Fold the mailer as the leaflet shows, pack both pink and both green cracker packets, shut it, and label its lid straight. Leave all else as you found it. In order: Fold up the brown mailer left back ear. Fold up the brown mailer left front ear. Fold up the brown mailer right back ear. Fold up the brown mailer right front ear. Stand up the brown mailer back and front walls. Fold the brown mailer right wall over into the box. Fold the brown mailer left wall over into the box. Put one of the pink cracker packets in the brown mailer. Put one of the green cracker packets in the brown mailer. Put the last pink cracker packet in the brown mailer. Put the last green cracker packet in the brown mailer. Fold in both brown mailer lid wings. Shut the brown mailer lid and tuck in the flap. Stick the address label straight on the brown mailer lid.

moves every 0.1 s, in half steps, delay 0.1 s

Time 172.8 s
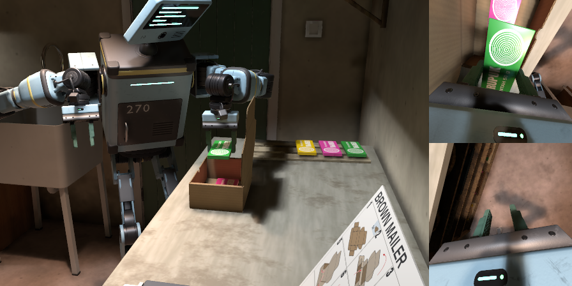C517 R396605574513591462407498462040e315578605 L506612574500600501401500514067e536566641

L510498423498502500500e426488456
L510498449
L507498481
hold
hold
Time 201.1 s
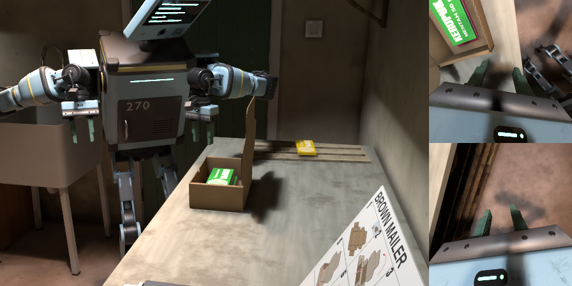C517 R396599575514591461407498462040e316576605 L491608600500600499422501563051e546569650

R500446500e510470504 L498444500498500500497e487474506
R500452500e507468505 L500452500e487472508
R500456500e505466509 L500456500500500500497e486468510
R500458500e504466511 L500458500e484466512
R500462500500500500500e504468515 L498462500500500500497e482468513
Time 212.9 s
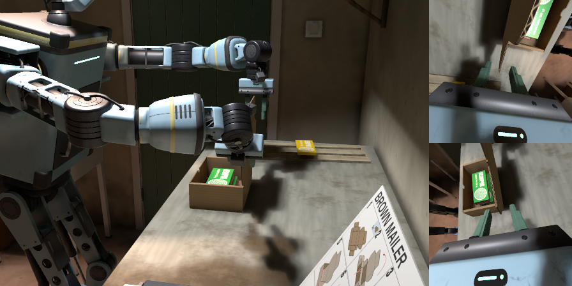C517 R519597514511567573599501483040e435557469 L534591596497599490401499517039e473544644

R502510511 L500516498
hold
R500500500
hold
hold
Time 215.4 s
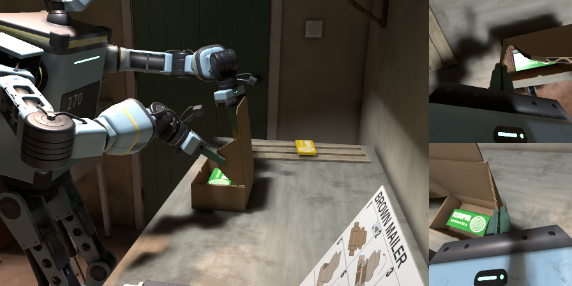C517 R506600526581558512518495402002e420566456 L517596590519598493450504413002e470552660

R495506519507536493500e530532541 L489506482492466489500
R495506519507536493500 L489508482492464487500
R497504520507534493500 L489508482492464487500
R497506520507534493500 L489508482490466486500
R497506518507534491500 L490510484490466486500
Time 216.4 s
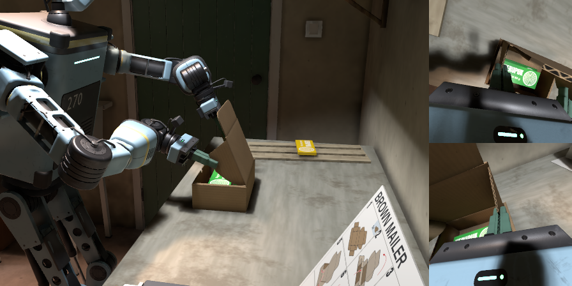C517 R501606534592527473470506405002e426584475 L509602585552585493496494400002e467562665

R489524504496498473500e485526508 L484528499497502469500
R491520503498500477500e488522510 L488524500496502475500
R493516503499498482500e493516509 L490518498497502479512
R495510503500498490500 L494512499500502486500
hold
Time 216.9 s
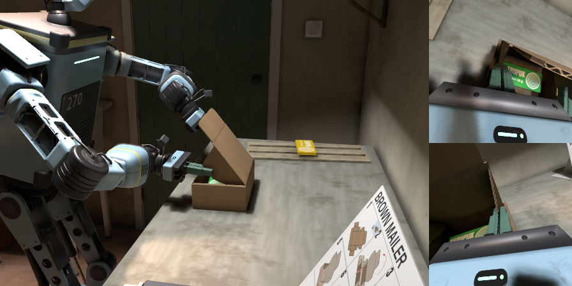C517 R499611534596505473473509404002e424590477 L505608586570570489494491401014e464568668

R500502500500500498500 L502500498500500500500
L500500500
L482482501
L460460508500500500540
L465456531500500500540
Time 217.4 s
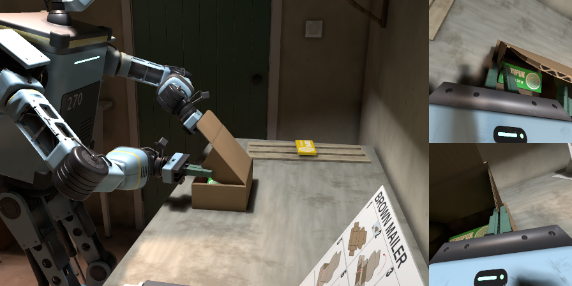C517 R499612535596505474474509404002e424590477 L502606586571570489494491401014e464567669

L486466561500500500540e482474560
L503468573508512503538e475460579
L507462570517528509500e468446584
L514448551524542514500
L520432527530552515500
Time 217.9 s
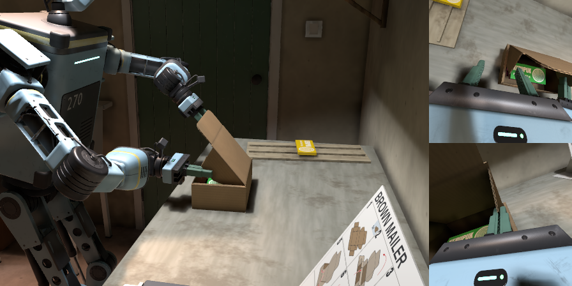C517 R499612535596505474473509404002e424589477 L500594602566573485479498402069e458555688

R500500498 L523428508532556517500
L525426494532556517500
L521436473530556517500
L514446452532558517500
L506468434532556517500
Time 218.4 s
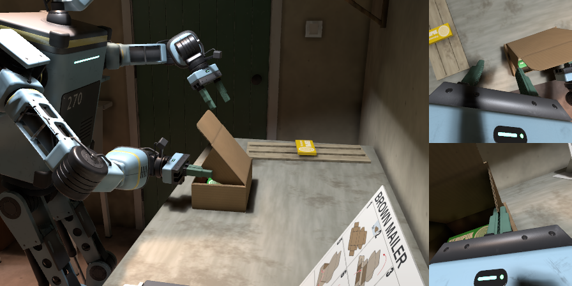C517 R499612534596505474473509404002e424589477 L506575600544587476431515429069e463539682

L500490423532556517500
L497502418532558515500
L494504420530556515500
L494504420530556515500e524476388
L494504420530556515500e515476381
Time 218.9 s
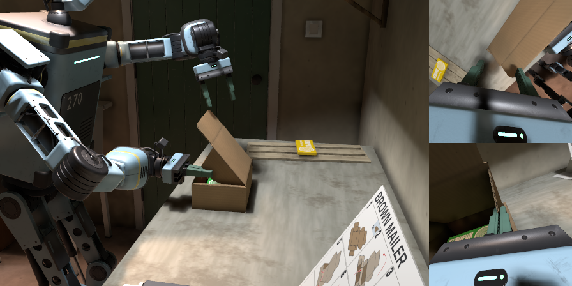C517 R499612534596505474473509404002e424590477 L505573578518597486403516481069e472533654

L495504418526548514500e505482379
L494502420519536509500
L496504447511520506500
L499502484504506501500
hold
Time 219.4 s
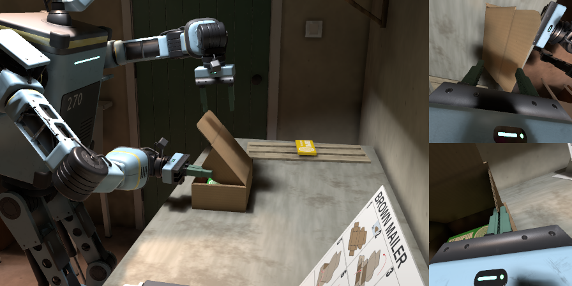C517 R499612534596505473473509404002e424590477 L504574560506600499402506517069e471530630

L502500502
hold
L500502498
L498518498
L496540497500496500500
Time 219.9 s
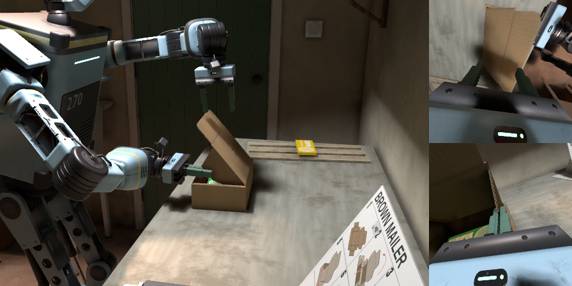C517 R499612534596505473473509404002e424590477 L504574560507600499402507517069e471531630

L490542498
L484532501
L482528501
L482534501
L486538502
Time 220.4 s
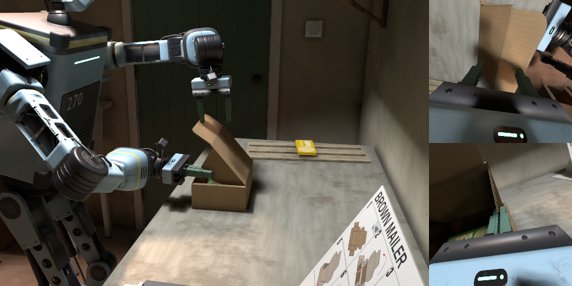C517 R499612534596504473473509404002e424590477 L500584560507600499401507515069e472536632

L488540502
L492540501
L496540499e499514506
L502538498
L508536499
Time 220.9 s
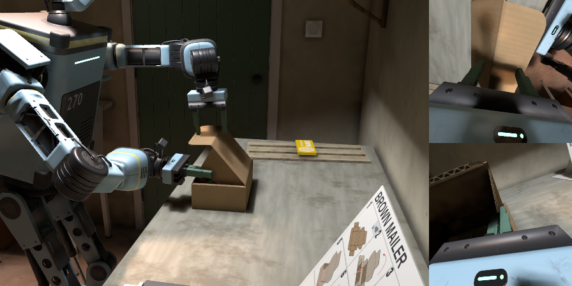C517 R499612534596504473473509404002e424590477 L498593560507600499401507515068e472540633

L516534499500500502500
L521530497500500502494
L521526497500500502500
L521522497501500504492
L521520497501500504500
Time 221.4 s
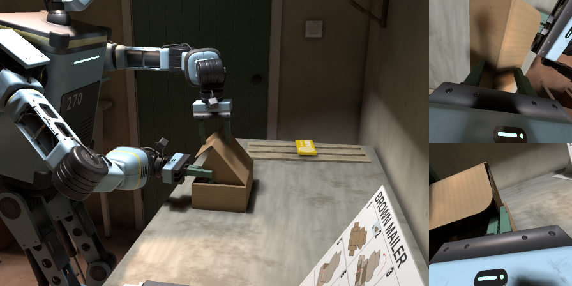C517 R499612534596505473473509404002e424590477 L502600559504600499401505515058e471544630

L514520498501500504495
L512514500501500504500
R500498502500500498514 L508512501501500504500
hold
hold
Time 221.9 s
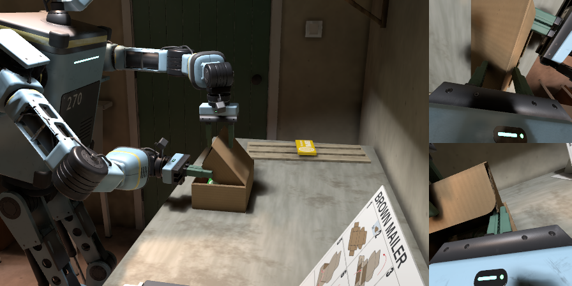C517 R499612534596504473472509404010e424590478 L505602559500600500401500516053e471545627

L504508501
hold
R488500502500498500500
R473500506
R465500507500498502500
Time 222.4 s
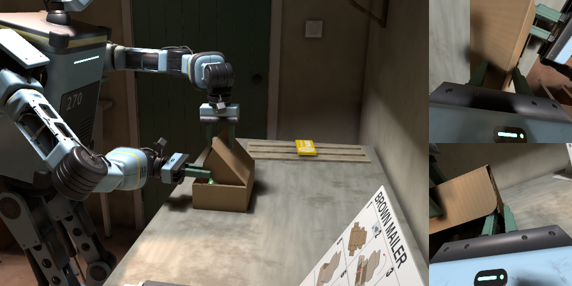C517 R497612535596504474473509404016e423591477 L505602559500600500401500516053e471545627

R463500504500496502512
R463494476498484510500e477472444
R466488436495470519500e455430388 L502506500500500500500
R471480412492462525500e431398363 L498514502500500490500
R474474409492458527500e410382368 L489526502498500477500
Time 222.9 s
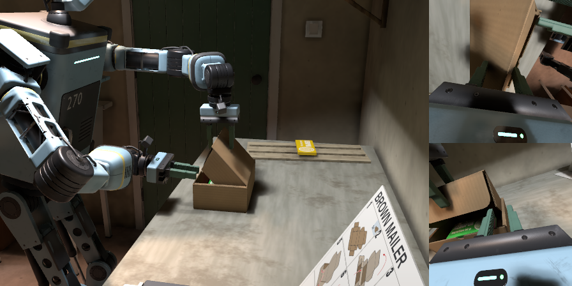C517 R486610527598514489489505401028e412578457 L505603559502600500401502515052e471546629

R483464416494460527500 L485530504495500471500
R490460421494462527500 L485530504495500471500
R497466445495472517500 L491520503497500479500
R498486477499488508500
hold
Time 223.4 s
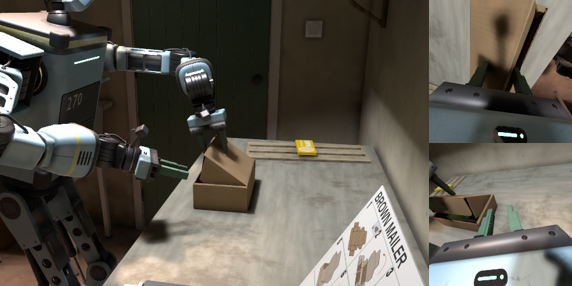C517 R482601508592534518520500402028e389555439 L501608559524597496404524514052e472548636

L502504500
R502500498
R494498463485498496500 L500510502499500492500e499496504
R486498413465496490500 L496520501497502479500
R480496385455496489500 L492526501496502475500
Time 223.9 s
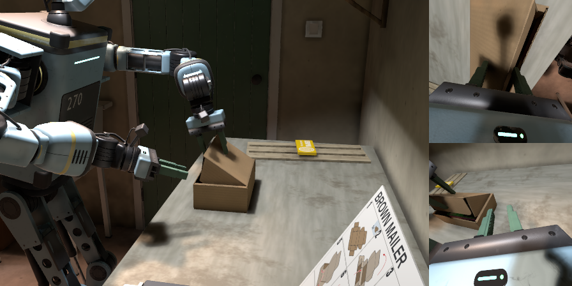C517 R481601502593534517521491403028e382552437 L501609559529596495405529514052e472547637

R477498379451496488500 L492530501496500475500
R477496377449496488500 L494526499496500475500
R477498377451496488500 L494524499498500477500
R477496379451496488500 L496516499501500494500
R477498379451496488500 L496506501503500517506
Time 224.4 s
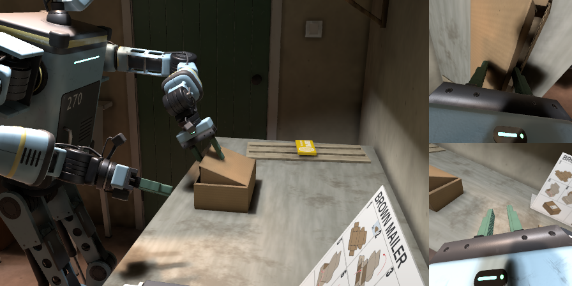C517 R474600468595529505521446418028e360544436 L499616560549587493414550513052e472551638

R479498379451496488500e450488506 L496500501504500529500e500500500
R479498379451496488500 L494498501505500533519e501492492
R479496379451496488500 L488500502507500533500
R477498377451496488500 L482496501505500531526
R477496379451494488500 L475502504504500529500
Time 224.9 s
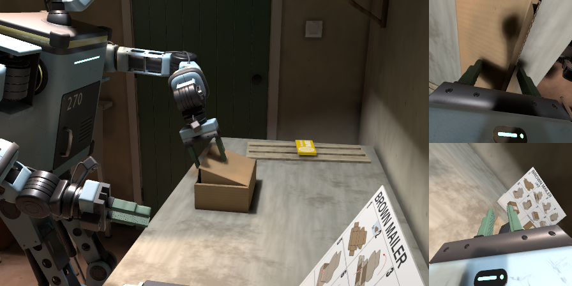C517 R467599435598520497516413453028e350542437 L497616560524597496404525515082e472550636

R477494379451494488500 L473506506504500527519
R478496381451496488500 L475512504503500519500
R478498381451496488500 L479520503502500512500
R485498417467496491500 L488524502502500511500
R493498467486498496500 L494524501501500508500
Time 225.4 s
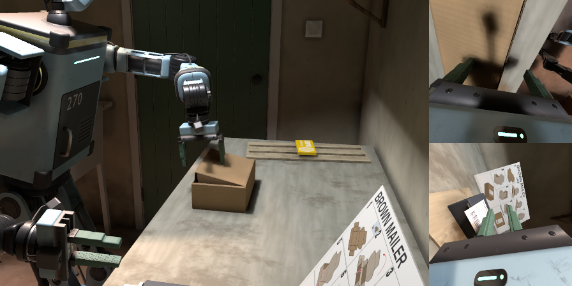C517 R460598403600508496508400497028e356543436 L491618561506600499401506515108e471553636

L496522501501500504500
L498518502
R500500500500502500500 L498516500
L500512500
hold
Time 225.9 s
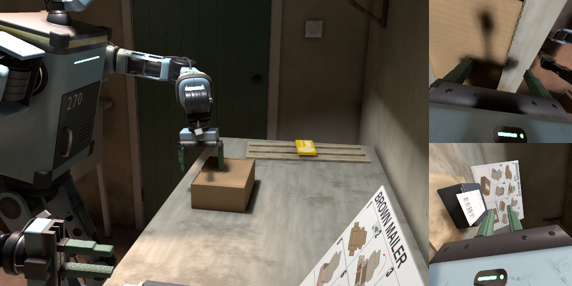C517 R460598401600507496507400500028e356543436 L490622561504600500401504515108e471555635

hold
hold
R484540512500504500500 L500478500
R472580522500508500500 L506450501500500502460
R483590520500510500500 L538438504499500496460e506460501
R504578513500510500500 L568444507499500492460
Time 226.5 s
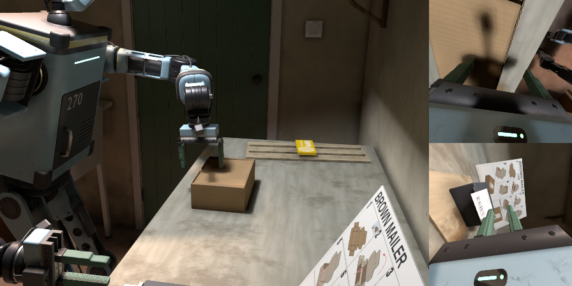C517 R456609404599507492507400499028e360547436 L492615561504600499401504515093e472550636

R519548505 L584446505500500490460
R527516498 L586446506500500488460
R529500495 L584444507498500488460
R527498494 L578448506498500488460
R517500497 L548470504499500492472
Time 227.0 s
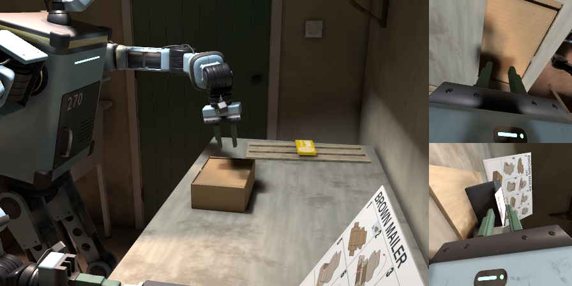C517 R462617404599507488507400499028e368552436 L515600563515599497402515515021e472542632

L516492501
hold
R498500500500500500472
hold
hold
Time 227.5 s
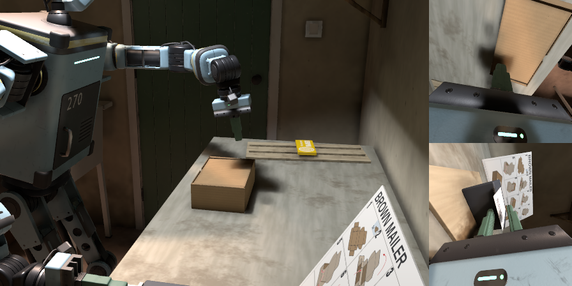C517 R463617404599507488507400499017e369552436 L519597563517598497403517515000e472542631

hold
R500498500
R498482500
R496460501
R494434511
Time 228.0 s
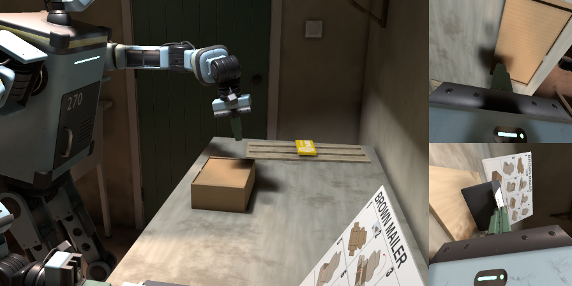C517 R463614404599507488507400499000e365549435 L519598563517598497403517515000e472542631

R498420524
R507446556500500500500
R517480586
R523496599
R523500599
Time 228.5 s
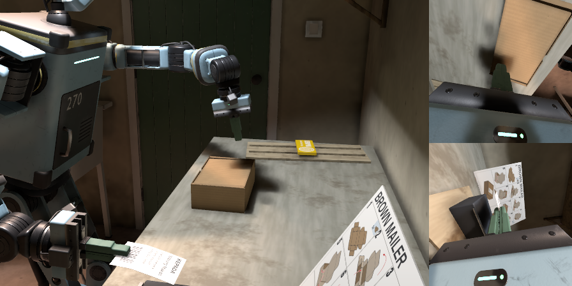C517 R465601418599507488507400499000e356543436 L519598563517598497403517515000e472542631

R521502598500498500500
R520502600
R522502601500498500500
R522502601500498498500
R521502598500496498500
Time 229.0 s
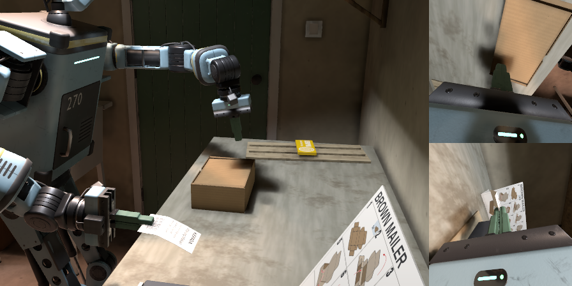C517 R472601445599508488507400499000e363547435 L519597563517598497403517515000e472542631

R521502598e553518500
R522500601
R524498601
R520506600
R521502597500498500500
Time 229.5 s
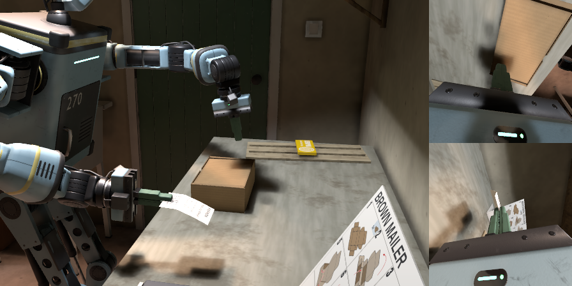C517 R478602473599507490507400499000e380553437 L519598563517598497403517515000e472542631

R521500598e581530523
R522500601e588532530
R523500599498498500500e585534536
R521502598e584538544
R521500598e581538551
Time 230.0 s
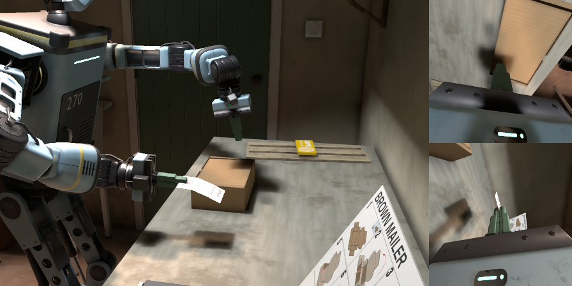C517 R485602500599508491508400500000e403563445 L519598563517599497403517515000e472542631

R521500598e578538559
R523502599500498498500e575536565
R522504601e572536570
R521502598e565532575
R521500598500498500500e556530578
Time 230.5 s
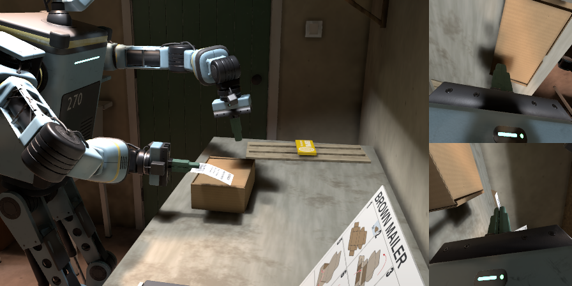C517 R491603528599507492507400500000e424573463 L519598563517599497403517515000e472542631

R520502600e552528581
R521502598e547526584
R521502598e541522587
R520502592502498500500e533518582
R511500556
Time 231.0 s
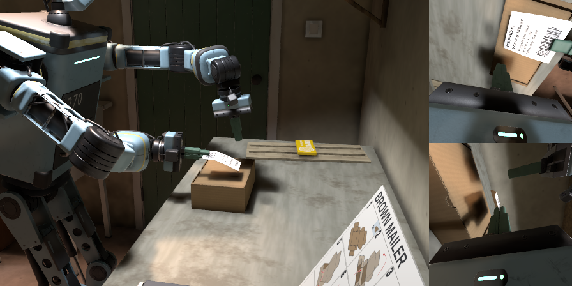C517 R498603555600507493507400500000e437579486 L519597563517598497403517515000e472541631

R503502519
hold
hold
hold
hold
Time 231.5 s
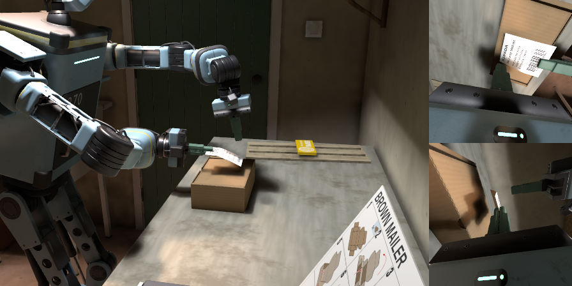C517 R499603560600507493507400499000e437580488 L519597563517598497403517515000e472542631

R500514500499502506500 L499518492
R502530500500504510500 L499536482500502500500
R502536500502504512500 L498542477e496516477
R502536500502504512500 L499540480500502500500e495514479
R502534500502504512500 L497540479
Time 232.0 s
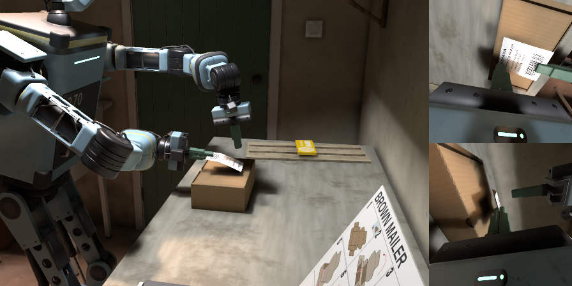C517 R499609560599515491514401498000e436582490 L518605559517598497403517516000e471545626

R500534498502504511500 L497546483500502500500
R500520500501504506500 L500556488
R500508500 L501568496
L500558498
R500498500500500500512 L500534500
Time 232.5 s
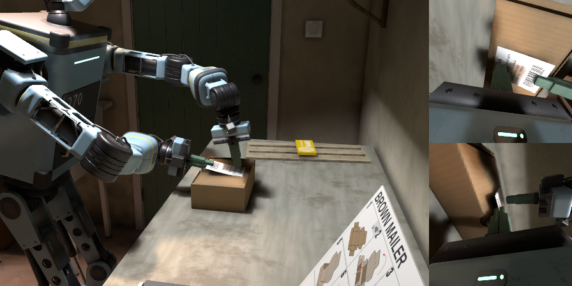C517 R499615560597521488521402496000e436585492 L518620556517599497403517517000e469554622

R500494500 L500518500
R500492500
hold
R500496500
R482494501
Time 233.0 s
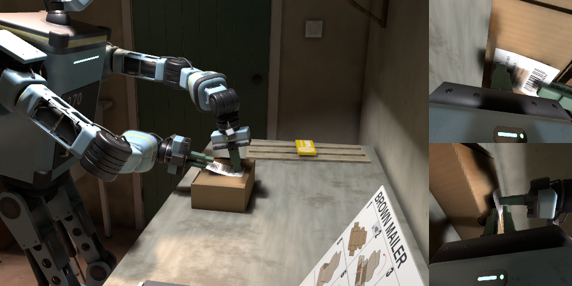C517 R499614560597521488521402496012e436584491 L518621556517598497403518517000e469554622

R463490502e498500498
R453490503e498502498
R458486497500500502500 L500516500
R473482465502500514500 L496502501
R491472428504500525540 L485488504
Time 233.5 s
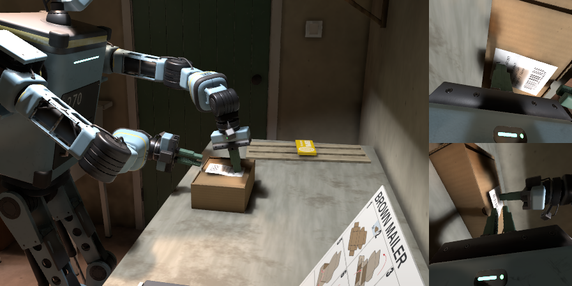C517 R488611560597523489523403496012e434584487 L518621556517598497403518517000e469554623

R496464410505500529540e479446405 L461492506e507486533
R494466412505500531540e474440409 L444502509
R493466414505500531540e465440411 L458516510
R493468416505500531540e457440416 L487524504
R491466414505500531540e452436421 L498520500
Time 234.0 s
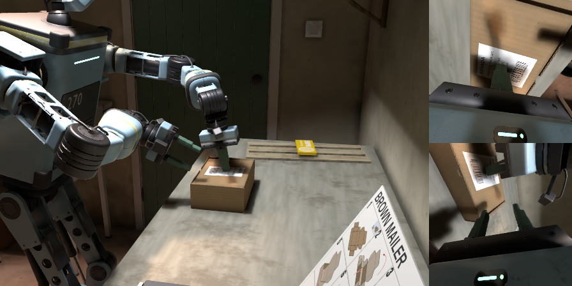C517 R486602536586550491550414491068e425568462 L509621558518598497403518517000e471553629

R489468413505500531500 L496516499
R489466413505500531500 L492502501
R490464421504502529500 L481488503
R491476454503500519500 L461492506
R496492487501500506500 L446502510
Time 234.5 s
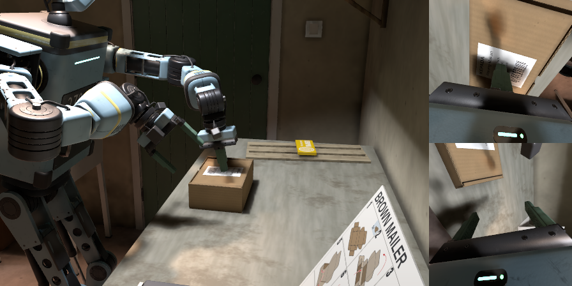C517 R483592513569572494571431487100e411554447 L506619558517598497403517517000e471552632

L460520508
L489524502
L498518500
L498514500
L498494500
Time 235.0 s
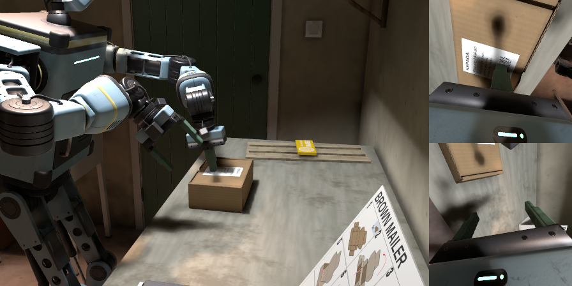C517 R482592513568573494572432487100e411554447 L499621560518598497403518517000e471553634

L499468504500500502540
L506438523501500506540e505462521
L513422545502500512540e505452535
L516418553504500515540
R500504500 L515422557503500517540
